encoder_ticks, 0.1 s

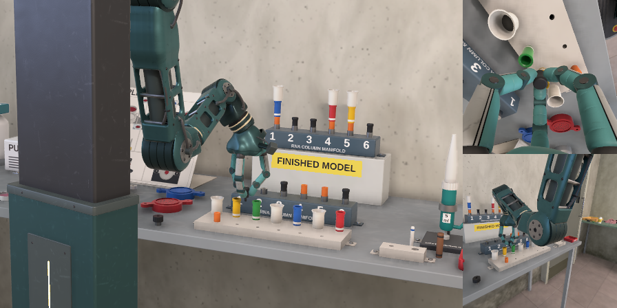R joints -14 7 109 -33 -92 -131, 449 27 91, 0 0 -100, -72 70 0, 10, tips 0 -13 151, 12 7 152, -11 6 152. Torso joints 787. Base. Camera -1019 -1038 551, 78 59 -20, 61 -79 3
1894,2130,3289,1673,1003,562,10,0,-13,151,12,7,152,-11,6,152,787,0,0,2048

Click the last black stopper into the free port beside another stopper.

1890,2229,3173,1671,1016,575,0,0,3,142,-8,-5,138,8,-5,139,787,0,0,2048
